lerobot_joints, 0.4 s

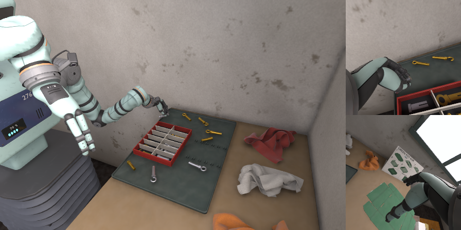R joints 140 57 -97 115 -118 109 -107, 436 -98 1183, 0 0 -100, 89 -45 0, 81, tips 13 -10 103, 18 89 104, 3 90 105. L joints 5 17 15 129 26 -128 134, 391 454 880, 46 7 -88, 13 -99 -1, 6, tips 13 -29 104, 20 -48 105, 5 -48 105. Torso joints 242. Camera 734 -326 1439, -30 77 -56, 94 34 -4
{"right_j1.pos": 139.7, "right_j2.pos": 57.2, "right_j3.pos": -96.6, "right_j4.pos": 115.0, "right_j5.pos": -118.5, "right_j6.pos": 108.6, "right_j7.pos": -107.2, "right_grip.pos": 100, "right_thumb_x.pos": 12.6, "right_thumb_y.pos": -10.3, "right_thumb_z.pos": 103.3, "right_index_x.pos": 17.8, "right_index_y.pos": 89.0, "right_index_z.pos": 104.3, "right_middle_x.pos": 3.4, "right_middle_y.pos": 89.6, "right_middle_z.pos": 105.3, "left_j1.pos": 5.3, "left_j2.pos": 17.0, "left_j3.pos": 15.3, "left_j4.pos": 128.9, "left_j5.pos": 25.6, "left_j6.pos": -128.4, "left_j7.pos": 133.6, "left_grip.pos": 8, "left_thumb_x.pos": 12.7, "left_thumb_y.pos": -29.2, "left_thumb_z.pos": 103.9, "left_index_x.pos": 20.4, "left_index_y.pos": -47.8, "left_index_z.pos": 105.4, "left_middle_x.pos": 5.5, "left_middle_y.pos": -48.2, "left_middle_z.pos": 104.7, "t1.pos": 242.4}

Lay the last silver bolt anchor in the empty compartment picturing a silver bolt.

{"right_j1.pos": 139.5, "right_j2.pos": 57.1, "right_j3.pos": -96.6, "right_j4.pos": 114.9, "right_j5.pos": -118.5, "right_j6.pos": 108.5, "right_j7.pos": -107.1, "right_grip.pos": 100, "right_thumb_x.pos": 12.6, "right_thumb_y.pos": -10.3, "right_thumb_z.pos": 103.3, "right_index_x.pos": 17.8, "right_index_y.pos": 89.0, "right_index_z.pos": 104.3, "right_middle_x.pos": 3.4, "right_middle_y.pos": 89.6, "right_middle_z.pos": 105.3, "left_j1.pos": -9.0, "left_j2.pos": 25.4, "left_j3.pos": 8.1, "left_j4.pos": 134.9, "left_j5.pos": 18.1, "left_j6.pos": -100.9, "left_j7.pos": 136.6, "left_grip.pos": 0, "left_thumb_x.pos": 14.6, "left_thumb_y.pos": -46.8, "left_thumb_z.pos": 96.9, "left_index_x.pos": 18.4, "left_index_y.pos": -38.7, "left_index_z.pos": 102.0, "left_middle_x.pos": 5.2, "left_middle_y.pos": -40.4, "left_middle_z.pos": 101.4, "t1.pos": 242.9}
